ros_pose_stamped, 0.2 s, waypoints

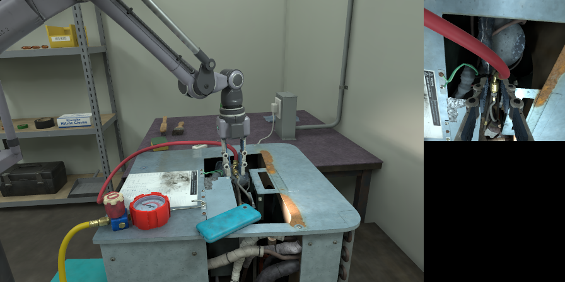R 494 298 6, 2 -1 -100, 99 13 2, 24. Camera 418 -401 332, 2 94 -33, 100 -4 -5
pose: {position: {x: 0.4939, y: 0.2982, z: 0.0057}, orientation: {x: 0.660, y: 0.751, z: 0.004, w: 0.010}}
gripper: {position: 0.0239}

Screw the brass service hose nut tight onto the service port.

pose: {position: {x: 0.4976, y: 0.2991, z: 0.0055}, orientation: {x: 0.648, y: 0.739, z: -0.139, w: -0.119}}
gripper: {position: 0.0099}
